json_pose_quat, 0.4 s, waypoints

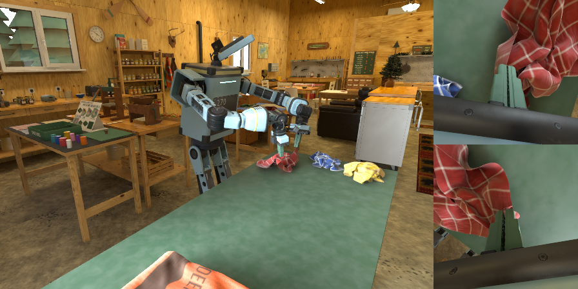R 514 -100 927, 1 23 -97, 76 -63 -15, 2. L 527 87 930, 0 -37 -93, -100 0 0, 1. Base. Camera 1030 -1325 1374, -59 76 -29, 79 61 -2
{"right": {"position": [0.514, -0.100, 0.927], "rotation": [0.105, -0.903, -0.414, -0.053], "gripper": 0.002}, "left": {"position": [0.527, 0.087, 0.930], "rotation": [0.135, 0.693, -0.695, 0.132], "gripper": 0.001}, "base": [0.000, 0.000, 0.000]}

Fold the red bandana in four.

{"right": {"position": [0.515, -0.106, 0.939], "rotation": [0.114, -0.880, -0.457, -0.058], "gripper": 0.000}, "left": {"position": [0.528, 0.089, 0.942], "rotation": [0.139, 0.690, -0.698, 0.132], "gripper": 0.000}}
